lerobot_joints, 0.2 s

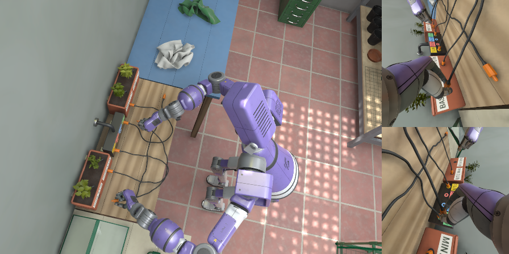R joints 77 41 -61 107 28 -47 -24, 613 -87 90, 74 -21 -64, 27 96 0, 3, tips 15 33 124, 16 58 125, 7 45 63, -10 43 56. L joints 100 71 -91 96 94 -13 -76, 613 323 88, 74 21 -64, -27 96 0, 4, tips 14 -33 124, 16 -58 125, 7 -46 63, -10 -43 55. Torso joints 397. Base. Camera 417 487 1541, -4 -39 -92, -97 -21 13
{"right_j1.pos": 77.4, "right_j2.pos": 40.6, "right_j3.pos": -61.0, "right_j4.pos": 107.4, "right_j5.pos": 27.6, "right_j6.pos": -47.0, "right_j7.pos": -24.4, "right_grip.pos": 3, "right_thumb_x.pos": 15.5, "right_thumb_y.pos": 33.3, "right_thumb_z.pos": 124.1, "right_index_x.pos": 15.8, "right_index_y.pos": 58.2, "right_index_z.pos": 125.2, "right_middle_x.pos": 6.8, "right_middle_y.pos": 44.9, "right_middle_z.pos": 62.7, "right_ring_x.pos": -9.9, "right_ring_y.pos": 43.5, "right_ring_z.pos": 55.5, "left_j1.pos": 100.2, "left_j2.pos": 71.4, "left_j3.pos": -91.0, "left_j4.pos": 95.9, "left_j5.pos": 93.8, "left_j6.pos": -13.4, "left_j7.pos": -76.4, "left_grip.pos": 4, "left_thumb_x.pos": 13.8, "left_thumb_y.pos": -32.6, "left_thumb_z.pos": 124.0, "left_index_x.pos": 15.8, "left_index_y.pos": -57.8, "left_index_z.pos": 125.2, "left_middle_x.pos": 6.7, "left_middle_y.pos": -45.5, "left_middle_z.pos": 62.9, "left_ring_x.pos": -10.0, "left_ring_y.pos": -43.3, "left_ring_z.pos": 55.3, "t1.pos": 396.7, "forward.pos": 0.0, "left.pos": 0.0, "turn_left.pos": 0.0}

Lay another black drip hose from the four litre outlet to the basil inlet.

{"right_j1.pos": 82.6, "right_j2.pos": 37.3, "right_j3.pos": -65.5, "right_j4.pos": 98.4, "right_j5.pos": 37.7, "right_j6.pos": -39.1, "right_j7.pos": -34.6, "right_grip.pos": 0, "right_thumb_x.pos": 17.3, "right_thumb_y.pos": 52.3, "right_thumb_z.pos": 117.5, "right_index_x.pos": 18.9, "right_index_y.pos": 39.9, "right_index_z.pos": 117.9, "right_middle_x.pos": 6.7, "right_middle_y.pos": 44.9, "right_middle_z.pos": 62.6, "right_ring_x.pos": -9.9, "right_ring_y.pos": 43.5, "right_ring_z.pos": 55.5, "left_j1.pos": 92.3, "left_j2.pos": 66.2, "left_j3.pos": -79.0, "left_j4.pos": 84.9, "left_j5.pos": 120.8, "left_j6.pos": -22.9, "left_j7.pos": -110.1, "left_grip.pos": 0, "left_thumb_x.pos": 15.6, "left_thumb_y.pos": -40.8, "left_thumb_z.pos": 122.0, "left_index_x.pos": 16.8, "left_index_y.pos": -49.7, "left_index_z.pos": 123.1, "left_middle_x.pos": 6.7, "left_middle_y.pos": -45.5, "left_middle_z.pos": 62.0, "left_ring_x.pos": -9.9, "left_ring_y.pos": -42.5, "left_ring_z.pos": 55.8, "t1.pos": 396.7, "forward.pos": 0.2, "left.pos": 0.0, "turn_left.pos": 0.0}
